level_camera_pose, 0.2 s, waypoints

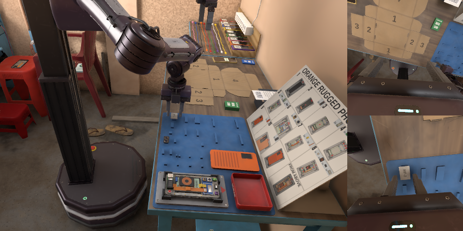R 38 576 785, 0 100 0, 100 0 -4, 38. L 149 292 1055, 0 100 0, 16 0 -99, 110. Base. Camera 607, 4 60 80, 100 -6 0
R509644446500600500600500496038 L537573514500600500516500401110 B500500500

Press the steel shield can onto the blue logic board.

R510644446500600500600500496038
